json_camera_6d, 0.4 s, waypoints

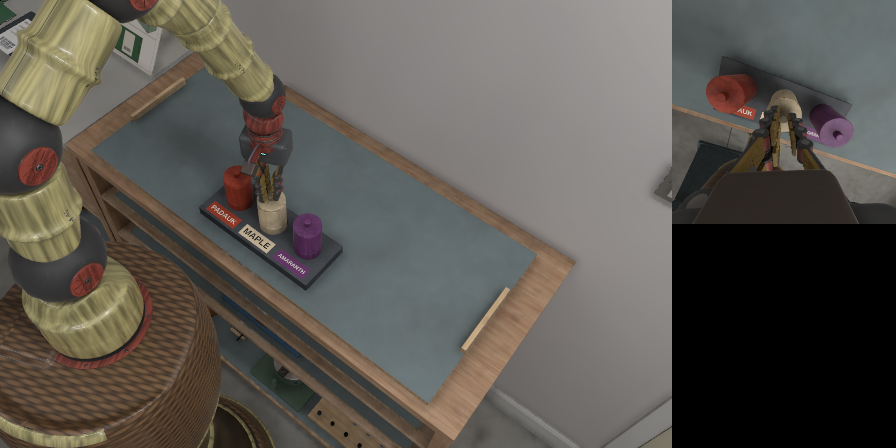R -137 -69 1339, -3 56 83, 96 25 -13, 11. Base. Camera 1232, 3 -56 -83
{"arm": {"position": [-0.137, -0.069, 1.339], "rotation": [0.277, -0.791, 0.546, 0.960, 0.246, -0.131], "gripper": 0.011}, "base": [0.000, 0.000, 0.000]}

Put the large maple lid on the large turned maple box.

{"arm": {"position": [-0.138, -0.065, 1.345], "rotation": [0.277, -0.789, 0.548, 0.960, 0.247, -0.130], "gripper": 0.000}, "base": [0.000, 0.000, 0.000]}
